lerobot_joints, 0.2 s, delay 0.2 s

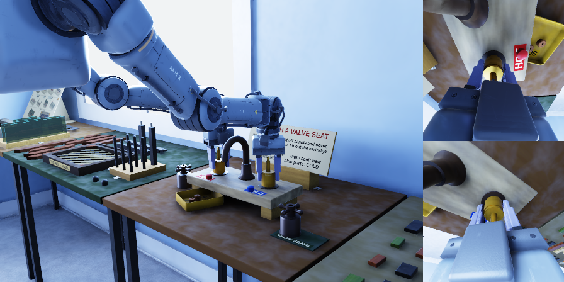R joints 43 -8 -9 43 -2 -87 -28, 643 -115 103, 0 0 -100, 67 -74 0, 42. L joints 47 -7 -10 37 -25 -84 -71, 641 94 103, 0 0 -100, -95 31 0, 42. Torso joints 602. Base. Camera -298 -852 496, 67 70 -23, 72 -70 -4
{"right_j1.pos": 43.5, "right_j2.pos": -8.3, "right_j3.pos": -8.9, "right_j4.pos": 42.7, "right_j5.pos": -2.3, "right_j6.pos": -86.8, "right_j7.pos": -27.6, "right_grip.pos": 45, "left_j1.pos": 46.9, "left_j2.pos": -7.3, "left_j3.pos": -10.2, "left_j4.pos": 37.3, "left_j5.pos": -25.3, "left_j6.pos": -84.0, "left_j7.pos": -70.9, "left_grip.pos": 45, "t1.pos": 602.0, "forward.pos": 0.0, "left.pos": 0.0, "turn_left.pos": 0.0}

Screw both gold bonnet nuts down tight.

{"right_j1.pos": 43.1, "right_j2.pos": -8.3, "right_j3.pos": -8.9, "right_j4.pos": 43.3, "right_j5.pos": -1.8, "right_j6.pos": -87.0, "right_j7.pos": -27.0, "right_grip.pos": 58, "left_j1.pos": 47.0, "left_j2.pos": -7.2, "left_j3.pos": -10.3, "left_j4.pos": 37.1, "left_j5.pos": -25.8, "left_j6.pos": -83.9, "left_j7.pos": -71.6, "left_grip.pos": 57, "t1.pos": 602.0, "forward.pos": 0.0, "left.pos": -0.1, "turn_left.pos": 0.0}
